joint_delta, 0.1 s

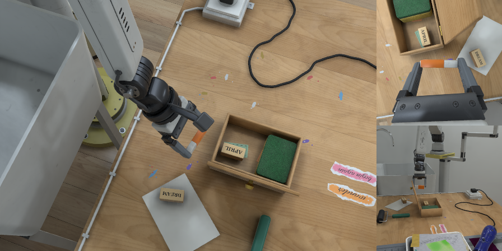R joints -14 49 115 -40 -21 -162, 561 161 871, 45 35 -82, 62 -78 0, 61. Camera 791 47 1600, -33 15 -93, 43 91 0

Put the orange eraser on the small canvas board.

R556545438417508554490
